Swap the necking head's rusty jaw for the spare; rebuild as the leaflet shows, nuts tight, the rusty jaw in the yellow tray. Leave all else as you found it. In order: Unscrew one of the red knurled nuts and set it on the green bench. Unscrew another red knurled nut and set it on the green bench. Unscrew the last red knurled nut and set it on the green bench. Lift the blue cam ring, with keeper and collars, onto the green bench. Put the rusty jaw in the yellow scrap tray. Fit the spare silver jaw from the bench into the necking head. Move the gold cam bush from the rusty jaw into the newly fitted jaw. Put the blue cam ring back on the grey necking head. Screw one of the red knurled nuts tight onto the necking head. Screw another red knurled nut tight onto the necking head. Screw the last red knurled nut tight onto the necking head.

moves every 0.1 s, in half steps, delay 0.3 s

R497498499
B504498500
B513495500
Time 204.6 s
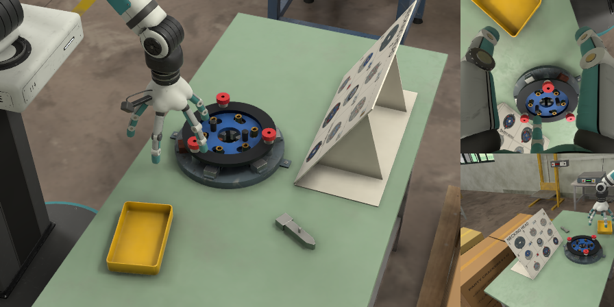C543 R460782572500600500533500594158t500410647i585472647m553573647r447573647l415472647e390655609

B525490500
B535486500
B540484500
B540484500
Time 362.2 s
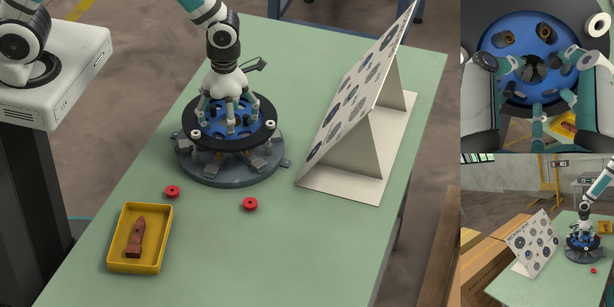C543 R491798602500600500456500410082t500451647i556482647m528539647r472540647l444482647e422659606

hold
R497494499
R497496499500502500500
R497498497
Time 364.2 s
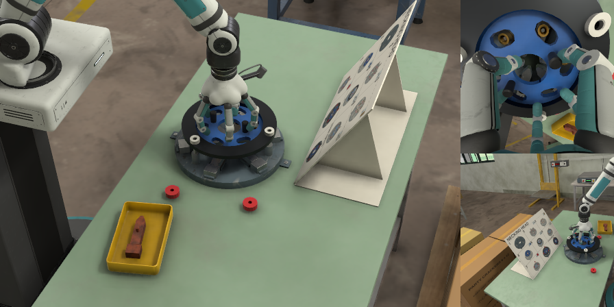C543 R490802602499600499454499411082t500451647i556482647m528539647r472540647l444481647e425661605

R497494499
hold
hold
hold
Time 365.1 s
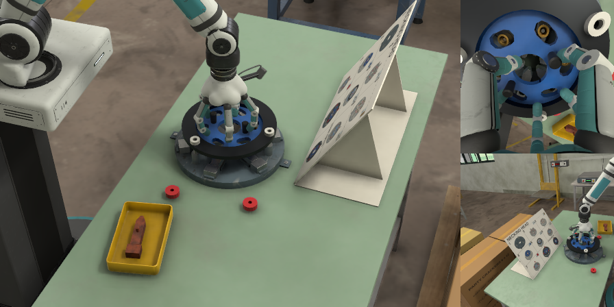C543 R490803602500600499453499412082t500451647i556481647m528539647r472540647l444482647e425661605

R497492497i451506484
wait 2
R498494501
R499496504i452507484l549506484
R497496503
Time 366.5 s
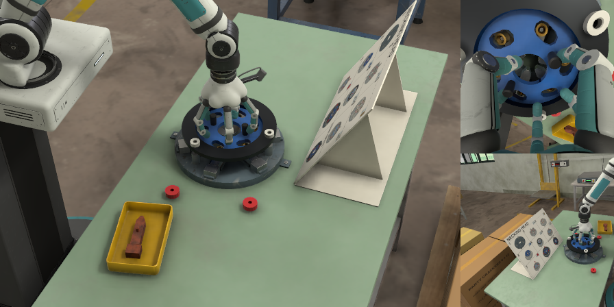C543 R490804601500600499453499412082t500451647i555481648m528539647r472540647l444482647e426662605

R497494497
R497494497
R497496499
R497498499
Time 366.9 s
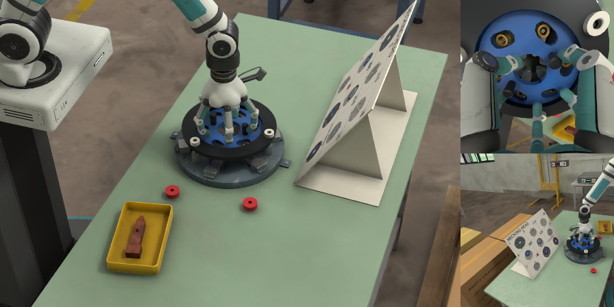C543 R490804602500600499453499412082t500451647i556482648m528539647r472540647l444482648e426662605

R497496499
R497496499
R497496499
R497496499
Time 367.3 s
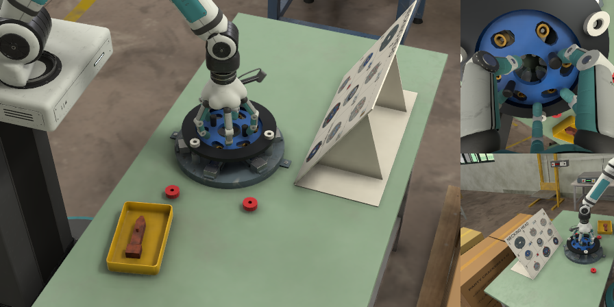C543 R490805601500600499453499412082t500451647i556482648m528539647r472540647l444482648e427662605

hold
hold
hold
R498492501502498499500
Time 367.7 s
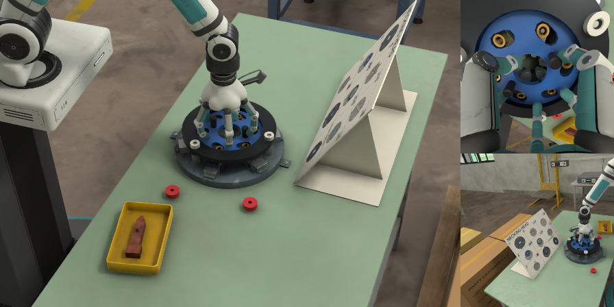C543 R490806601500600499453499412082t500451647i556482648m528539647r472540647l444482648e428663605

R498494501
R496496501
R496496499
R497494497
R498494494
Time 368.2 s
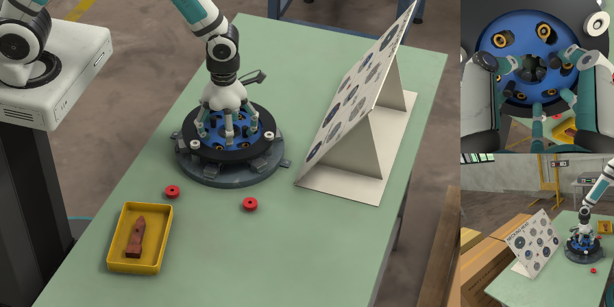C543 R490806601500600500454500411082t500451647i556482648m528539647r472540647l444482648e428663605

R499494498l548506484
R500496500
R498500501
R496504499
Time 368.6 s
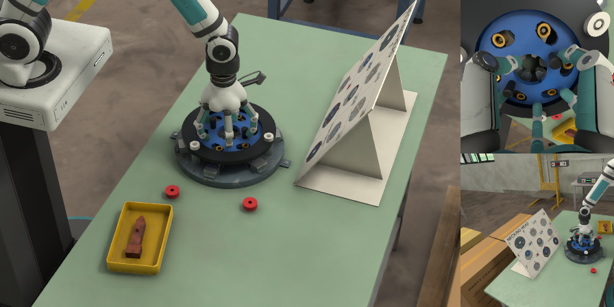C543 R490807601500600500454500411082t500451647i556482648m528539647r472540647l444482648e428663605

R496504499
R497502499
R497502499l548507484
hold
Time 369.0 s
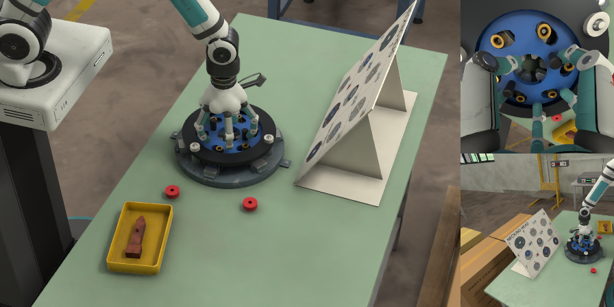C543 R490808601500600500454500411082t500451647i556482648m528539647r472540647l444482647e429664605

R497500499i451505484
hold
hold
Rt500496500i505497500m499499500r501498500l495498500
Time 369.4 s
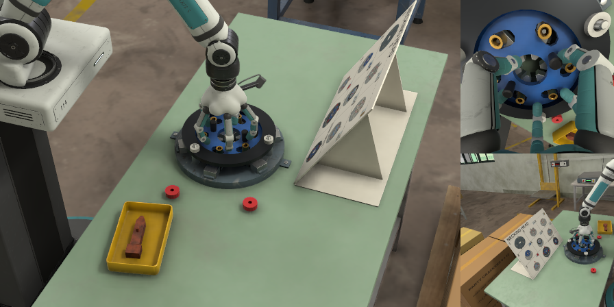C543 R490809601500600500454500411082t500451647i556482647m528539647r472540647l444482647e430664605

Ri510497500l490497500
Ri510497499l490497499
Ri511497499l489497499
Ri506498499m500499500l494498499
Ri502499500l499499500
Ri499500500l502500500
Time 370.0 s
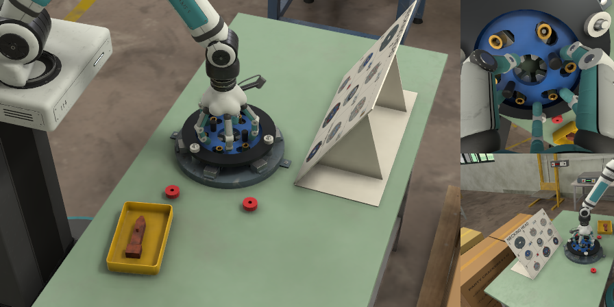C543 R490809601500600500454500411082t500448647i561480648m528539647r472538647l439480648e430664605

Ri498500500
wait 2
R497478499500484500500t500503500i497501500m498497500r502497500l503501500
R497458499500462500500t500507500i494502500m496494500r504494500l506502500
R494452494500436500500t500510500i491503500m494492500r506492500l509503500
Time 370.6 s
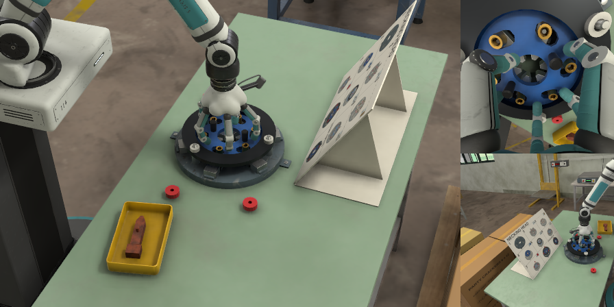C543 R490810601500600500454500411082t500447647i567478647m528538647r473538647l434478647e430664605

R488454489500414500500t500511500i490503500m493491500r507491500l510504500
R478460480500406500500t500511500i489504500m493492500r504494500l511504500
R471466470500406500500t500511500i489504500m497496500r503495500l511504500
R465478461500408500500t500505500i489504500m498497500r502496500l511504500
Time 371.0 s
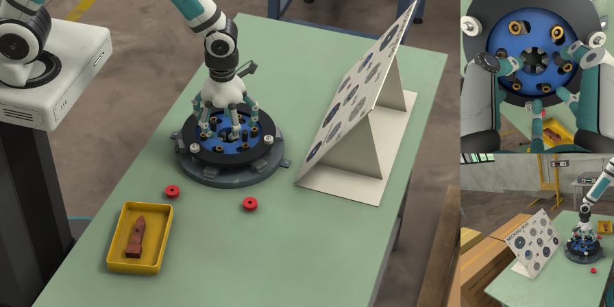C543 R489801601500600500490500401067t500455647i560480647m524532647r477532647l440480647e425661605

R463488460500410500500t500505500i489504500m499498500l511504500
R460496459500410500500t500503500i489504500l512504500
R460498459498410501500i488504500l512503500
R460498459498412501500i488503500l512503500
